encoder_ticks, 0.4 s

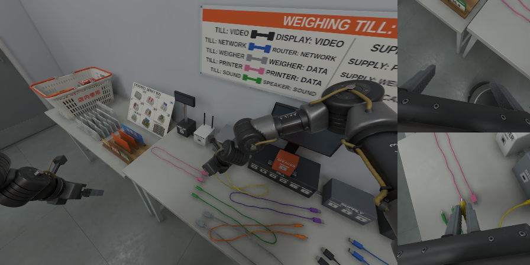R joints 95 18 -119 111 -39 -25 -52, 525 -37 127, 35 37 -86, 72 -69 0, 10. L joints 72 81 -87 132 -59 -27 -58, 414 423 138, 41 -8 -91, -17 -98 0, 110. Torso joints 782. Base. Head 0 42. Camera 133 0 684, 74 0 -67, 0 -100 0
3131,2252,697,3309,1604,1765,1457,10,2863,2972,1061,3546,1375,1746,1390,110,782,0,0,2048,2048,2529

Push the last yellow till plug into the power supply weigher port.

3156,2308,659,3458,1510,1624,1722,0,2861,2971,1060,3545,1377,1744,1390,110,783,0,0,2048,2048,2529
